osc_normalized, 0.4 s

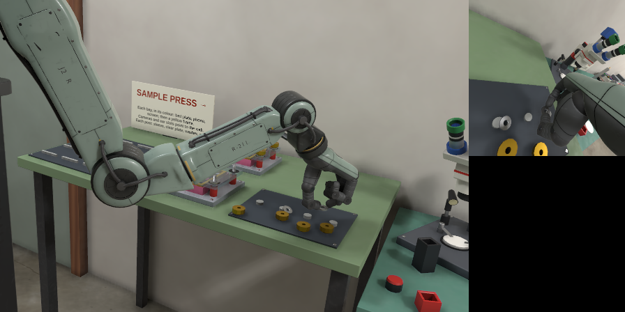R 438 -483 31, 1 -2 -100, 68 -74 2, 8, tips 22 36 129, 24 72 131, 8 53 78, -13 51 69. Camera -491 -542 431, 91 27 -31, 31 -95 8

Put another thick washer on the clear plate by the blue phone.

[0.023, 0.355, 0.114, 0.011, 0.001, -0.015, 1.00, 0.000, 0.000, 0.000, 0.000, 0.000, 0.000, 0.000, 0.000, 0.000, 0.000, 0.000, 0.000]
